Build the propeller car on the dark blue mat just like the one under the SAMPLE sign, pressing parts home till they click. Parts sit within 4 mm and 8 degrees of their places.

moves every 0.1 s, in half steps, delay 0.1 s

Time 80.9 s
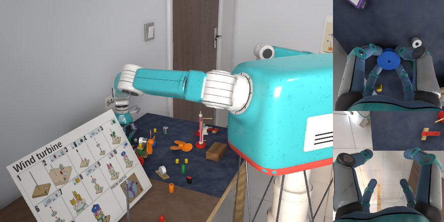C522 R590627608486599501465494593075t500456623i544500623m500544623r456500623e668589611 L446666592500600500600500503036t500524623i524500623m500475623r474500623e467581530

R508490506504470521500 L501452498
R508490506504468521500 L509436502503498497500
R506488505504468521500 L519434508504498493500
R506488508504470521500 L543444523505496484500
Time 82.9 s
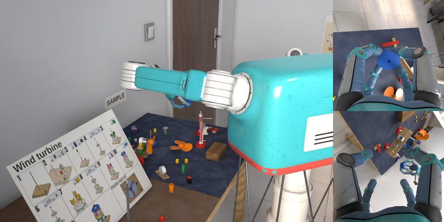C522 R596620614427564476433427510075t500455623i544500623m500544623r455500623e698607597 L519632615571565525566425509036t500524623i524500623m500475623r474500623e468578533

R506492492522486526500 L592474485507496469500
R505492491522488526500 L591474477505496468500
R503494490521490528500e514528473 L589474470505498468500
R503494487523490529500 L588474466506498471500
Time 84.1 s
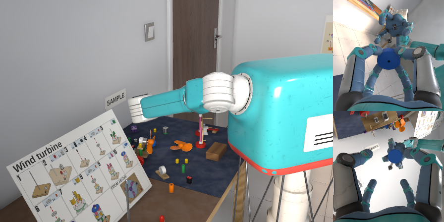C522 R598616608406523475491411455076t500455623i544500623m500544623r455500623e701629579 L576616598594505534505400501036t500524623i524500623m500475623r474500623e474608530

R503494490524490527500
R502494488522490526500
R502492488521490525500 Li481501492r520501492
R502494491518492520500 Li481501492r520501492
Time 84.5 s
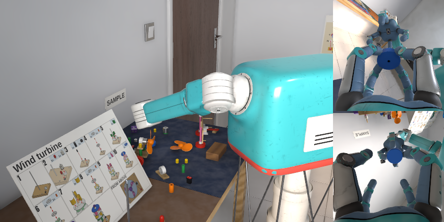C522 R598615606405508470512421440076t500455623i544500623m500544623r455500623e697636574 L580615597594500534500400500036t500524623i524500623m500475623r474500623e476612530

R502496494513494516500 Li481501492r520501492
R501496496508496509500 Li480501491r519501492
Li480501491r519501492
Li480501492r519501492
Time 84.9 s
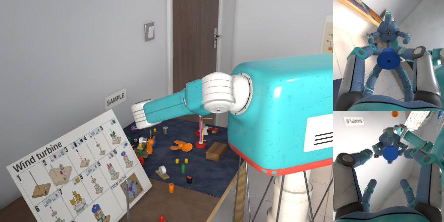C522 R599614605406500466524429434076t500455623i544500623m500544623r455500623e693639572 L580615597594500534500400500036t500524623i524500623m500475623r474500623e476612530

Li480501492r520501492
Li481501492r520501492
Li480501491r519501492
L501498498i480501491r519501492
L501500498i480501491r519501492
Li480501491r520501492
Li480502491r520502492
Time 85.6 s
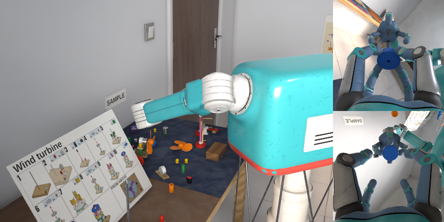C522 R599614605406500466524429433076t500455623i544500623m500544623r455500623e693639572 L580615597594500534500400500036t500524623i524500623m500475623r474500623e477612530

Li480502491r519502492
Li480502491r519502492
R489500494t500505500i495500500m500495500r505500500 Li480502491r520502492
R470502483e490502502 Li480502491r520502492
R453504475t500505500i495500500m500495500r505500500 Li480502491r519502492
R448504473t500505500i495500500m500495500r505500500 Li480502491r519502492
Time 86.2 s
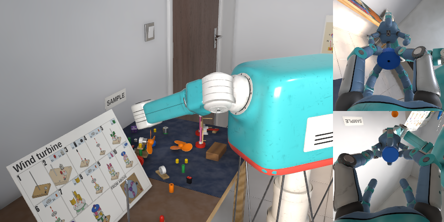C522 R596614603406500466524429433069t500459623i541500623m500541623r458500623e692640572 L580615597594500534500400500036t500524623i524500623m500475623r474500623e477612530

R451502475501502498500t500505500i495500500m500495500r505500500 Li480502491r519502492
R457500480t500505500i495500500m500495500r505500500 Li480502491r520502492
R469498487t500505500i495500500m500495500r505500500 Li480502491r520502492
R485496493t500505500i495500500m500495500r505500500 Li480502491r519502492
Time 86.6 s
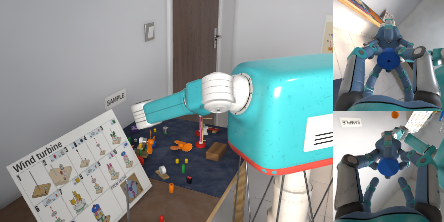C522 R585616598406501467523430433058t500464623i536500623m500536623r464500623e687641573 L580615597594500534500400500036t500524623i524500623m500475623r474500623e477612530

Rt500505500i495500500m500495500r505500500 Li480502491r519502492
R501498498t500505500i495500500m500495500r505500500 Li480502491r519502492
Rt500505500i495500500m500495500r505500500 Li480502491r519502492
Rt500505500i495500500m500495500r505500500 Li480502491r519502492
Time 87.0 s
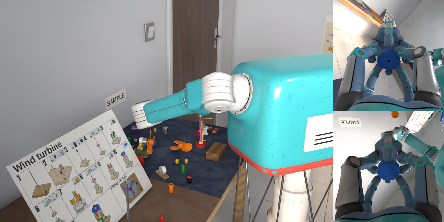C522 R583615598406501467523430433047t500471623i531500623m500531623r469500623e685642573 L580615597594500534500400500036t500524623i524500623m500475623r474500623e477612530

Rt500505500i495500500m500495500r505500500 Li480502491r519502492
Rt500501500i495500500m500495500r505500500 Li480502491r519502492
Rt500499500i499500500m500501500r502500500 Li480502491r519502492
Rt500518491i474500487m500475487r525500488 Lt500492497i489501496m500511496r511501496
R500498497497500500500t500534478i456500466m500456466r543500467 L501498498502500501500t500499500i499500500m500501500r501500500
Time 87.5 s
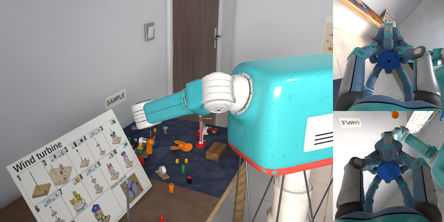C522 R583615598406501467523430433040t500474623i526500624m500527623r474500623e685642573 L580615597594500534500400500036t500524623i524500623m500475623r474500623e477612530

Rt500541464i450500444m500450445r549500445 Lt500501500i501500500m500499500r499500500
R501496498500500500500t500540466i451500446m500451448r549500447 Lt500503500i502500500m500498500r498500500
Ri451500447r548500448 Lt500503500i503500500m500497500r497500500
Rr548500450 L500496497t500503500i503500500m500497500r497500500
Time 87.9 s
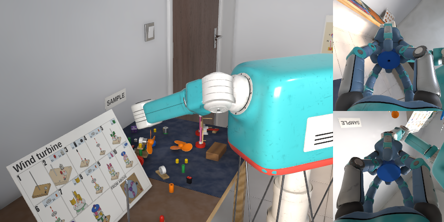C522 R583615598406500467523429433034t500477621i524500622m500524622r476500621e685642573 L580615597594500534500400499042t500527623i526500624m500473623r472500623e477612530

L489496494i504500500
L471496484499500502500t500502500i504500500
R506498499 L466498472495500509500m500499500
R517498504 L482498462492500519500m500499500
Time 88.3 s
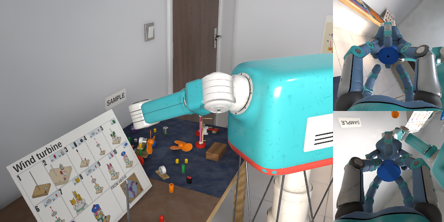C522 R583615598406500467523429433034t500477621i524500622m500525622r476500621e685642573 L576615595594502534501400500047t500530623i530500624m500470623r469500623e474611528

R526498509 L500498459490500528500t500501500
R528498510 L510498456488500534500
R522498505 L513498456486500535500
R512496502 L514496457488500534500
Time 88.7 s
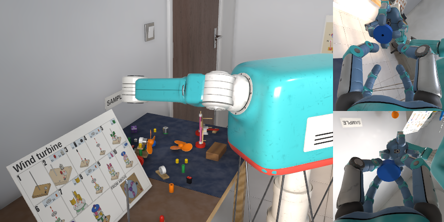C522 R588615600406501467523429433034t500477621i524500622m500525622r476500621e688641572 L576616586591524533523403508049t500531623i531500624m500469623r469500623e468589531

L513498456489500535500
L507498457488500537500
L504498457486500535500
L501498457486500535500
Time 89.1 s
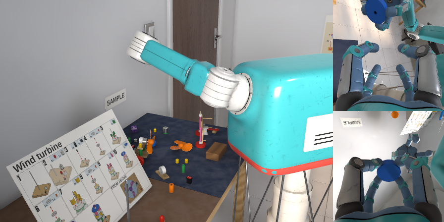C522 R589615600406500467523429433034t500477621i524500622m500525622r476500621e689641572 L578616577582549530546413517049t500531623i531500624m500469623r469500623e476555538

L496500458488500537500
L490500458489500535500
R501498498 L486500460488502534500
L482500462486502535500
